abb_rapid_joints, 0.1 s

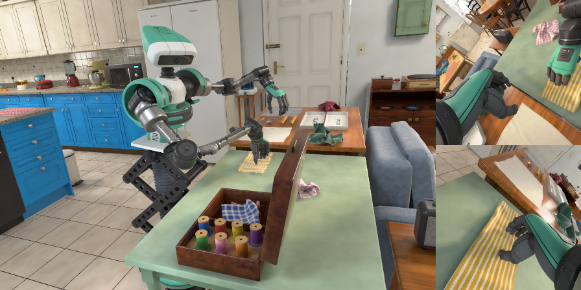R joints 53 20 -57 92 69 -72 -39, 455 59 17, 1 0 -100, -3 100 0, 48, tips 15 15 124, 21 78 125, 4 78 125, -12 79 122, -28 81 109. L joints 69 67 -47 114 78 -73 12, 515 230 208, -1 0 -100, -87 49 1, 48, tips 15 -16 124, 21 -78 125, 4 -78 125, -12 -79 122, -27 -81 109. Torso joints 219. Base. Camera 812 -1269 564, -37 87 -32, 93 36 -9
T_ROB_R: MoveAbsJ [53.4,19.8,-56.5,91.9,69.4,-72.2,-38.8], vmax, fine, tool0;
T_ROB_R: g_MoveTo 47.9;
T_ROB_R: Set_thumb [14.8,15.4,124.4];
T_ROB_R: Set_index [20.9,78.3,125.3];
T_ROB_R: Set_middle [4.1,78.3,125.1];
T_ROB_R: Set_ring [-12.2,78.6,121.7];
T_ROB_R: Set_little [-27.8,80.7,109.2];
T_ROB_L: MoveAbsJ [68.5,66.6,-46.5,113.7,77.7,-72.8,12.2], vmax, fine, tool0;
T_ROB_L: g_MoveTo 47.8;
T_ROB_L: Set_thumb [15.0,-15.6,124.3];
T_ROB_L: Set_index [21.0,-78.4,125.3];
T_ROB_L: Set_middle [3.8,-78.5,125.0];
T_ROB_L: Set_ring [-12.5,-79.0,121.9];
T_ROB_L: Set_little [-27.2,-80.5,109.1];
Set_torso [218.6];
Set_base [0.0,0.0,0.0];

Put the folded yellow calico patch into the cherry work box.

T_ROB_R: MoveAbsJ [53.2,19.7,-56.7,91.6,69.3,-71.9,-39.2], vmax, fine, tool0;
T_ROB_R: g_MoveTo 48.0;
T_ROB_R: Set_thumb [14.9,15.2,124.4];
T_ROB_R: Set_index [20.9,78.4,125.3];
T_ROB_R: Set_ring [-12.2,78.8,121.7];
T_ROB_R: Set_little [-27.7,80.2,109.0];
T_ROB_L: g_MoveTo 48.0;
T_ROB_L: Set_thumb [15.0,-15.4,124.3];
T_ROB_L: Set_index [20.9,-78.5,125.3];
T_ROB_L: Set_middle [3.9,-78.5,125.0];
T_ROB_L: Set_ring [-12.4,-79.2,121.9];
T_ROB_L: Set_little [-27.2,-80.0,109.0];
Set_base [0.0,-0.1,0.0];
